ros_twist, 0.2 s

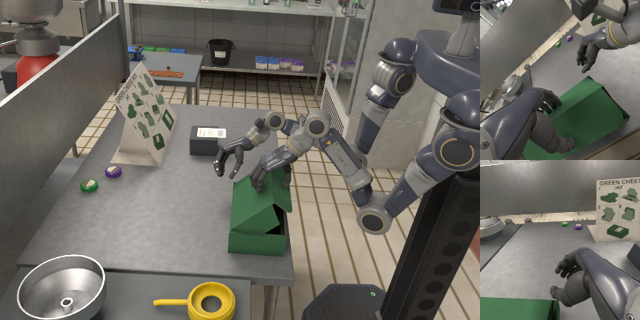R 597 -117 107, 20 60 -77, 95 -31 1, 25, tips 15 27 124, 21 67 125, 4 66 125, -12 67 121, -28 69 109. L 463 16 165, -7 1 -100, -100 7 7, 69, tips 15 -5 124, 21 -88 125, 4 -89 125, -12 -84 122, -28 -85 109. Base. Camera 628 972 840, -6 -85 -53, -100 3 6

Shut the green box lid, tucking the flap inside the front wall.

right_twist: {linear: {x: 0.108, y: 0.112, z: -0.030}, angular: {x: 0.10, y: 0.01, z: 0.71}}
right_gripper: {position: 0.025}
right_thumb: {thumb_x: 0.000, thumb_y: 0.000, thumb_z: 0.000}
right_index: {index_x: 0.000, index_y: 0.000, index_z: 0.000}
right_middle: {middle_x: 0.000, middle_y: 0.000, middle_z: 0.000}
right_ring: {ring_x: 0.000, ring_y: 0.000, ring_z: 0.000}
right_little: {little_x: 0.000, little_y: 0.000, little_z: 0.000}
left_twist: {linear: {x: 0.000, y: 0.000, z: 0.000}, angular: {x: 0.00, y: 0.00, z: 0.00}}
left_gripper: {position: 0.068}
left_thumb: {thumb_x: -0.008, thumb_y: 0.003, thumb_z: 0.000}
left_index: {index_x: 0.000, index_y: 0.000, index_z: 0.000}
left_middle: {middle_x: 0.000, middle_y: 0.000, middle_z: 0.000}
left_ring: {ring_x: 0.000, ring_y: -0.002, ring_z: -0.006}
left_little: {little_x: 0.000, little_y: 0.000, little_z: 0.000}
cmd_vel: {linear: {x: 0.000, y: 0.000}, angular: {z: 0.00}}
